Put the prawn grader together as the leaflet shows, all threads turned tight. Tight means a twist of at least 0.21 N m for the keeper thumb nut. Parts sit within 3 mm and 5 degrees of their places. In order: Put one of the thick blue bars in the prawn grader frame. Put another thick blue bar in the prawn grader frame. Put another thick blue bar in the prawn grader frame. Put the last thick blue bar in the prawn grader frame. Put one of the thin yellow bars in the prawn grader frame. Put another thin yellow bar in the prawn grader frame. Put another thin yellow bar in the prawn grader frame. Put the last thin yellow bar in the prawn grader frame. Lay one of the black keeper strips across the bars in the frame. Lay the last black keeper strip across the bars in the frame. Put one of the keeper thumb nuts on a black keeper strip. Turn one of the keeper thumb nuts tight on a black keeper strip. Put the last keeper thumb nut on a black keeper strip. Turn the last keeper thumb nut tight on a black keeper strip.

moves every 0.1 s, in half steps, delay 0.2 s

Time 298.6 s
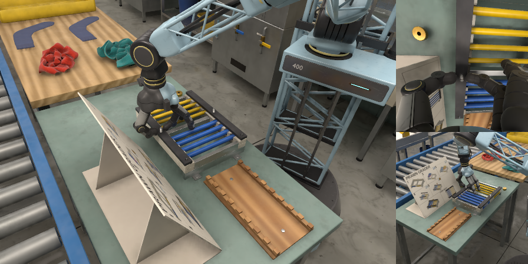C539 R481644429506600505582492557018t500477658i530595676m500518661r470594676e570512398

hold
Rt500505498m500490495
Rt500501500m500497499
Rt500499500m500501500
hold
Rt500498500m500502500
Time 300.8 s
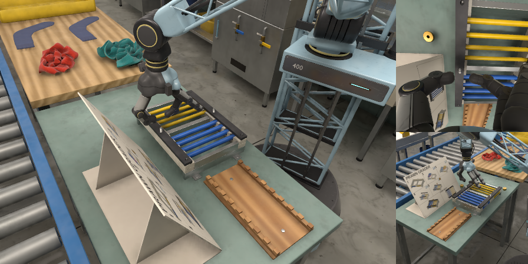C539 R481633432502600501582498557030t500472658i530625657m500525660r470625657e573503402

hold
hold
Rt500500501m500500501
Rt500491509i500495504m500509508r500495504
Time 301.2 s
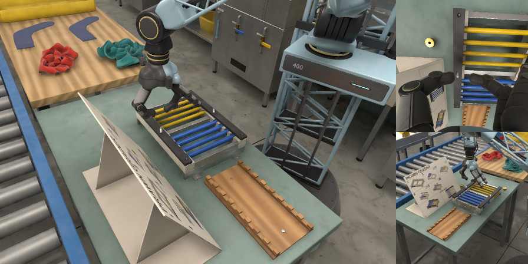C539 R480632436500600500582500557030t500472658i530625657m500525660r470625657e572501404

Rt500472519i500484512m500530518r500484512
Rt500448519i500473518m500545518r500475517
Rt500448509i500472516m500548509r500473515
Rt500464500r500480510
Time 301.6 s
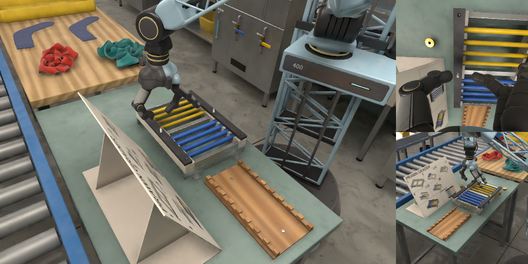C539 R479632436500600500582500557051t500463667i530619662m500537670r470618662e572501404

Rt500480496
Rm500510498
hold
R498500500t500501499i500497500m500499499r500497500
